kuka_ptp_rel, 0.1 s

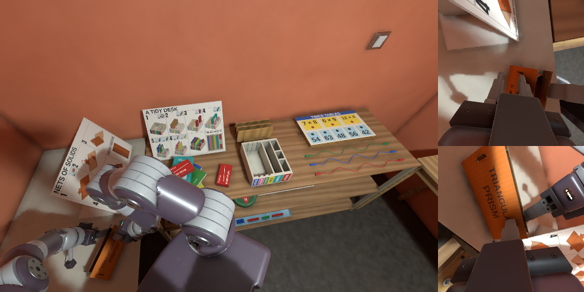R joints -8 60 53 81 -20 -66 -82, 446 -68 80, 68 40 -62, 64 9 76, 0. L joints -19 71 33 42 43 28 -93, 531 -46 70, 9 -37 -93, -96 -26 1, 31. Torso joints 832. Base. Camera -24 -68 951, 27 -55 -79, -90 -44 0

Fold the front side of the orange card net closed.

R: PTP_REL {A1 -0.08, A2 0.27, A3 -0.26, A4 -0.38, A5 0.01, A6 0.33, A7 0.16}
L: GRIP(31.5)
